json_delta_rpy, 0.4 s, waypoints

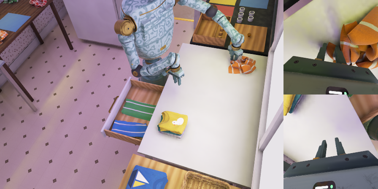R 419 -136 943, 17 -1 -98, -98 1 -17, 28. L 513 411 816, 5 0 -100, 98 -21 5, 28. Base. Camera 1184 -958 2279, -51 34 -79, 67 74 -11

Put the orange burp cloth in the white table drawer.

{"left": {"position": {"x": 0.6, "y": 0.0, "z": -3.3}}}
